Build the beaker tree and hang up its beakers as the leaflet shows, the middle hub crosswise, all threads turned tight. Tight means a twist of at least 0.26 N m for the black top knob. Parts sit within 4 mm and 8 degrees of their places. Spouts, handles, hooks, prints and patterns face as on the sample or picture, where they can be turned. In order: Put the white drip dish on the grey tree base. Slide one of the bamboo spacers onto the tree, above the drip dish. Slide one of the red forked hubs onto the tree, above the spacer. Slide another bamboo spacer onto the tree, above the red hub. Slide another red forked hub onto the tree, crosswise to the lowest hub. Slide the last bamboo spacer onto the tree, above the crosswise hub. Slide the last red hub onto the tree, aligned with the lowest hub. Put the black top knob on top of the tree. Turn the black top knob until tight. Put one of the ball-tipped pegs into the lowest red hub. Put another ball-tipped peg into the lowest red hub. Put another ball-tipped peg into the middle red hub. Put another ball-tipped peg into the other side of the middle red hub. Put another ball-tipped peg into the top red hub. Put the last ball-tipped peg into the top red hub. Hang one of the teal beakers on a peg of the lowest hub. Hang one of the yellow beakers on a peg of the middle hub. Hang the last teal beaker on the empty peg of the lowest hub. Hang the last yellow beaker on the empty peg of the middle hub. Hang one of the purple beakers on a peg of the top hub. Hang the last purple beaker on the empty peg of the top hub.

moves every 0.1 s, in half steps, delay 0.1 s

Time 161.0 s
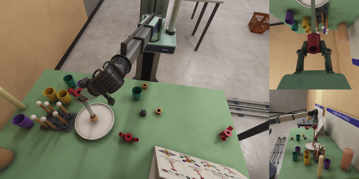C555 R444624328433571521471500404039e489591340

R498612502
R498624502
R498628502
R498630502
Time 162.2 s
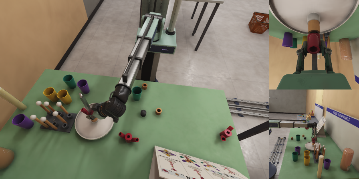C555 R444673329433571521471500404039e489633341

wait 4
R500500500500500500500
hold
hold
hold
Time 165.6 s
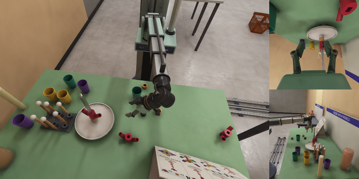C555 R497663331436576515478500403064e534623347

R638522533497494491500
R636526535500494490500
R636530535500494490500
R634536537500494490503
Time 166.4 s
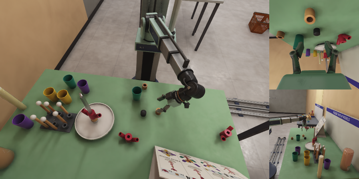C555 R542675343443582509485501401067e568629361

R524568512
R507552507
R499530504
hold
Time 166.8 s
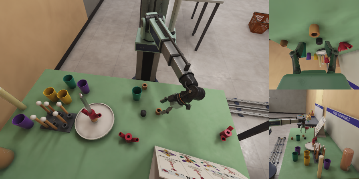C555 R546685345444582509485500401067e573638364

hold
R500502500
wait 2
R498512500499498504500
R494524499501498508500
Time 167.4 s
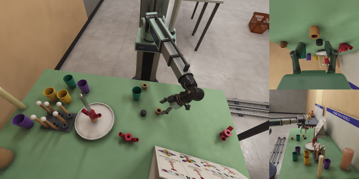C555 R546686345444582509485500401067e573639364

R490542498502500514500
R488552498503500519500
R490552498503500519500
R490546498501500516500
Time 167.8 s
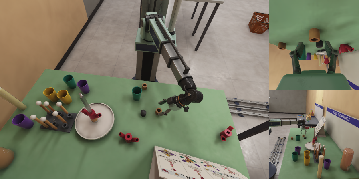C555 R545691345439579509486500401067e574646364

R492536499502500512500
R494528501502500511500
R496518501
hold
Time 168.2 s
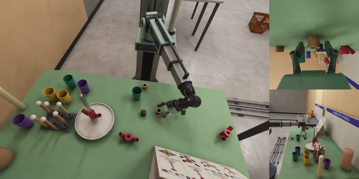C555 R544698345433573510486500401067e576654363

hold
R500502500500500500460
R500500500500500500460
R500500500500500500460
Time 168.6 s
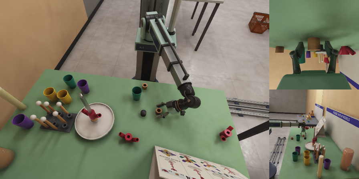C555 R543699345432572510486500401067e576656363

R500500500500500500460
R500500500500500500490
R500500500500500500490
R500500500500500500490
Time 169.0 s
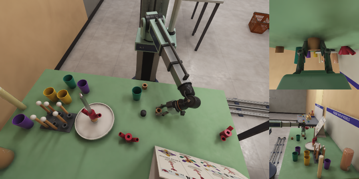C555 R543699345432572510486500401036e576656363

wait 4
R500486500
R500468500
R498444500
R490424498
R470404495
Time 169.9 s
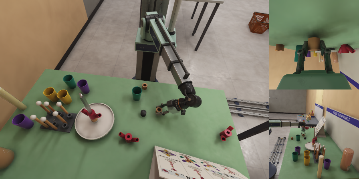C555 R543695345432572510486500401036e576652363

R448392493500498500500
R427386490
R409386489500496502500
R399392487
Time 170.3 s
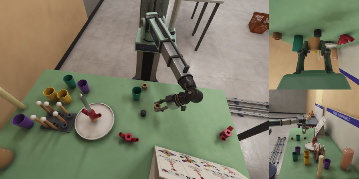C555 R537679344432573509487500401036e571638363

R393396486500496502500
R389400484
R387400483500496500500
R385402483500496502500
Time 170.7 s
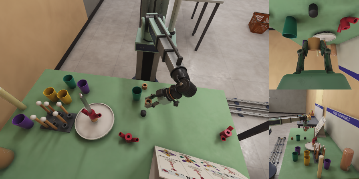C555 R520662341432573508488500401036e557624361

R383404484500496502500
R383404484500496502500
R383406484500496502500
R383406484
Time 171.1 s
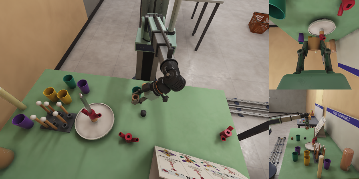C555 R502646338431572507490500400036e541610359

R383408483500496502500
R381408482500496500500
R381410482500496500500
R379410484500496500500
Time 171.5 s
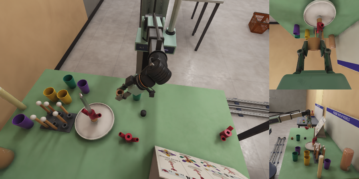C555 R485633336431572505492500400036e525597356

R377414483500496502500
R373420481500496502500
R373430481500496502500
R379446482
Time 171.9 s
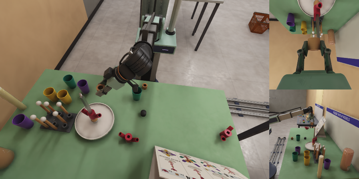C555 R464618332431573504495500400036e508585353

R393466484500496500500
R423490489
R451508492
R476512496
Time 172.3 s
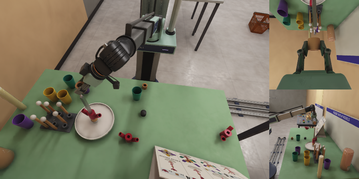C555 R447611329431573503496500400036e492578350

hold
hold
R500502500
hold
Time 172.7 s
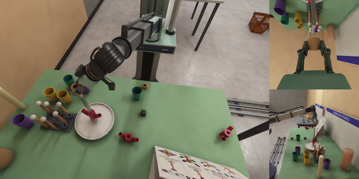C555 R443613329431572502497500400036e489580350

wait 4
R500510500
R500520500502500502500
R500528498
R500532498
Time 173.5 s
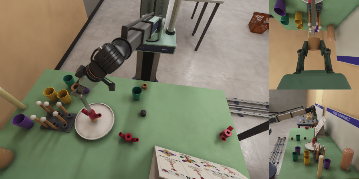C555 R443613329431572502497500400036e489581350

R500532500
R500532500
R500534500
R500534500
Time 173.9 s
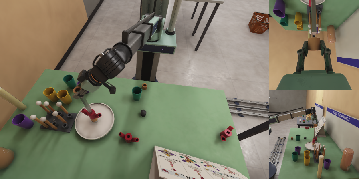C555 R443619328430572503497501400036e490586350

R500536500
R500540500
R500554500
R500572500
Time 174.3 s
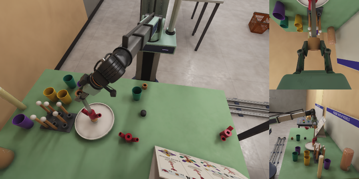C555 R443625328430572503497501400036e490591350

R500592500
R500606500
R500616500
R500618500
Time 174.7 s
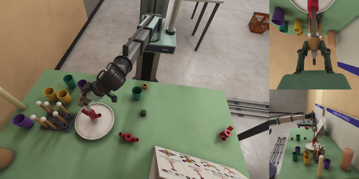C555 R443638328430572503497501400036e490602350

R500608500
R500594502
R500574502
R500556500
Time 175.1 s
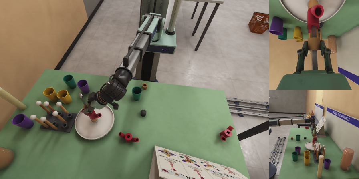C555 R443655328430572503497501400036e490618351

R500540500
R500528500
R500518500
hold
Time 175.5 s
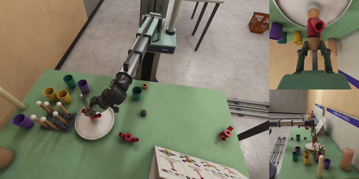C555 R443663328430572503497501400036e490625351

hold
hold
R500500500500500500516
hold
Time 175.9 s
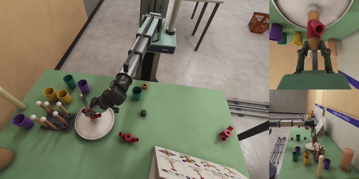C555 R443664328430572503497501400036e490626351

hold
hold
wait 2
R510490500
R520478499
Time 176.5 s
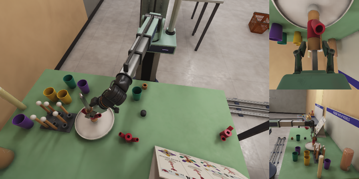C555 R443664328430572503497501400052e490626351

R537462498
R551452498
R576448496500498498500
R599452492500494498500
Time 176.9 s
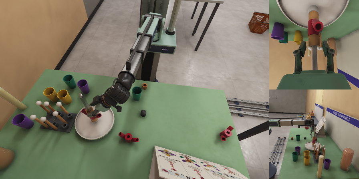C555 R448660328430572503497501400052e494622351

R623464490500490498500
R638476487500488498500
R646488488501486496500
R650498487501484496500
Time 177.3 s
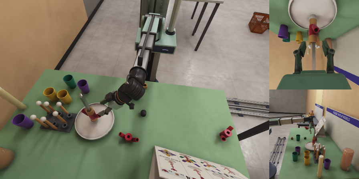C555 R465653327431572500501501400052e509616352

R650504487501484496500
R651506485503482496500
R651508485503482496500
R651510485501482494503
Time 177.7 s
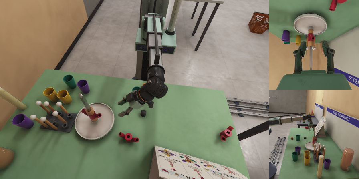C555 R489653325433574494510501401052e529615353

R651512485501484494500
R651512485501484494504
R651512485501482496500
R651512485501482496500
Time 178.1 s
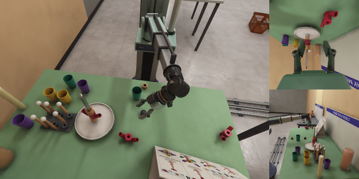C555 R513654323435575488520502402057e549615354

R650512487501482496500
R651512485503482494504
R651512485503482494500
R651512485501482494503
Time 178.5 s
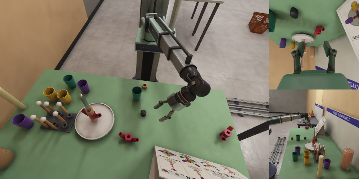C555 R538656321438577482529502404062e568616355

R650512487501482496500
R650512487501482496500
R649512484501482496500
R649512484501484494503
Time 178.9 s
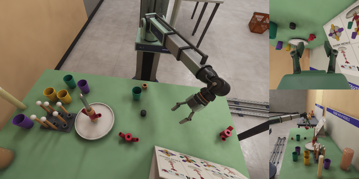C555 R562658319442578477539502408065e588617356

R651514485501484494500
R651514485503482494500
R651516485503482496500
R651516485501482496500
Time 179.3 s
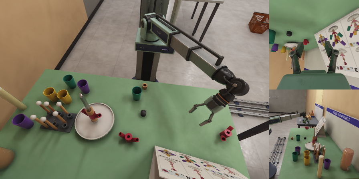C555 R586660317446580473547501412068e607618355

R651518485501482496500
R651520485501482494500
R649524484501482494500
R649528484501482494500
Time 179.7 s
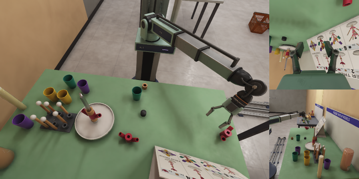C555 R610663314451581468556501417068e626620355

R643540481501482496500
R631552479501484496500
R603570481501488496500
R568578483500490498500
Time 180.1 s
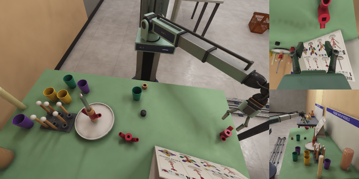C555 R633669312456582464563500423068e644624353

R533570487500494498500
R512556490
R501534494
hold
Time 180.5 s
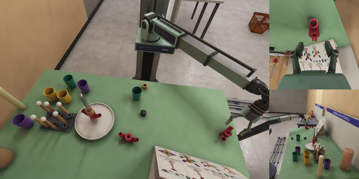C555 R641680310458583462566500425068e651634352

hold
hold
R500500500
hold
R500502500
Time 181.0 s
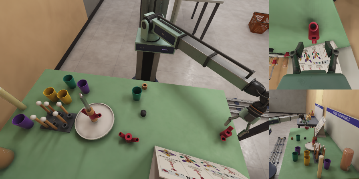C555 R641682309459583462567500425068e651636351

R498512498497500504500
R495526495495500507500
R491542492492502513500
R489554490487502514500
R489554492487502516500
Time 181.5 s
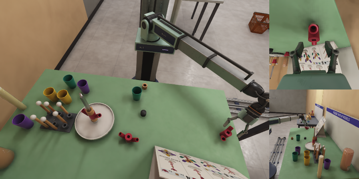C555 R640685309456581461567500425068e651640352

R491550492487500514500
R493538495490500511500
R495530495492500509500
R496518497
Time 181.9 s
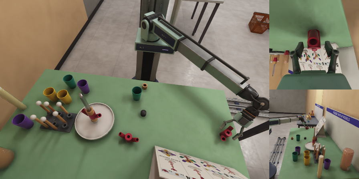C555 R639693307450575456566500425068e653650353

R498510498
hold
R498502500500500500460
R498500500500500500460
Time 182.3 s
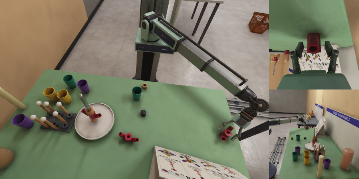C555 R638696307448572454566500425068e654653353

R500500500500500500460
R500500500
R500500500500500500460
R500502500500500500490
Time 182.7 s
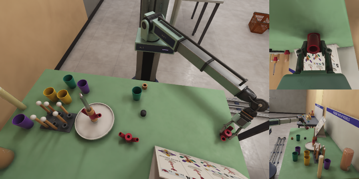C555 R638696307448572454566500425039e654653353

R500500500500500500490
R500500500500500500490
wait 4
R500486500
R500470500
R496444501
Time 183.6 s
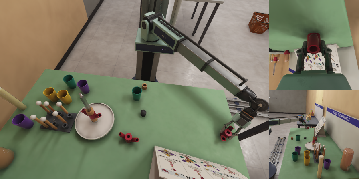C555 R638695307448572454566500425039e654653353

R488426502500498500500
R463410504500496500500
R434404507500494500500
R407406511500492500500
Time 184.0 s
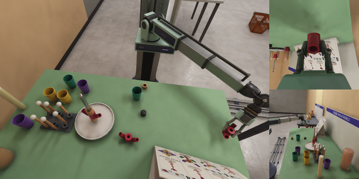C555 R635684307448572454567500426039e652644354

R386416513500492500500
R374424515500490502500
R369432517500490502500
R366436516500490502500
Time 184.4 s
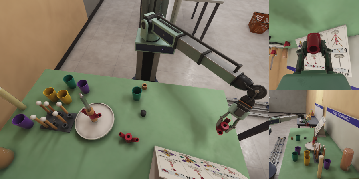C555 R617670309451572451570500429039e635631357

R363440518500490500500
R364442516500488500500
R363444518498488500500
R361444517498488502500
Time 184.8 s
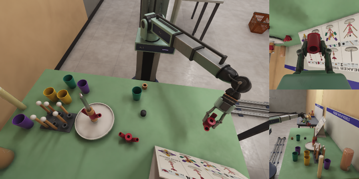C555 R599661311454572449574500433039e614623362

R361446517498490502500
R361446517500490502500
R361446517500490502500
R361446517500490500500
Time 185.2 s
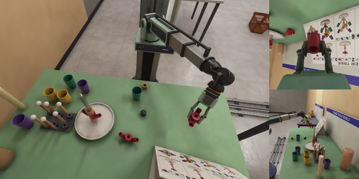C555 R576653313457572446578500438039e593616368

R361446517500490500500
R361446517500488500500
R361446517500488502500
R361446517500488502500
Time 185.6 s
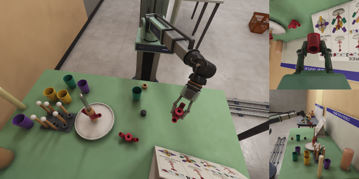C555 R554644316460572443582500443039e572608372

R361446517498490502500
R362448515498490500500
R362448515498490500500
R361446517500490500500
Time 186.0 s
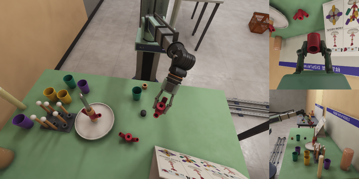C555 R529634318464572440586500449039e551602376

R361446517500490502500
R361446517500488502500
R361448517500488502500
R361448517500490500500
